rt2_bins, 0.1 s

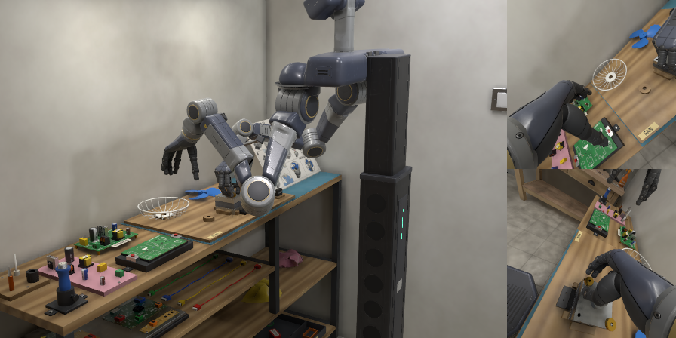R 405 79 915, -17 3 -98, 11 99 1, 28, tips 15 25 124, 24 68 126, 6 69 125, -10 41 63, -22 40 56. L 410 335 1041, 0 0 -100, -98 21 0, 96, tips 15 9 124, 21 -102 125, 4 -102 125, -12 -103 122, -27 -100 105. Base. Camera -680 1646 1476, 52 -82 -24, -84 -53 -2

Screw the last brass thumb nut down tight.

0 128 128 137 128 128 128 178 128 128 128 128 128 128 128 128 128 128 128 128 128 128 128 128 128 128 128 128 128 2 128 128 128 128 128 128 128 128 128 128 128 128 128 128 128 128 128 128
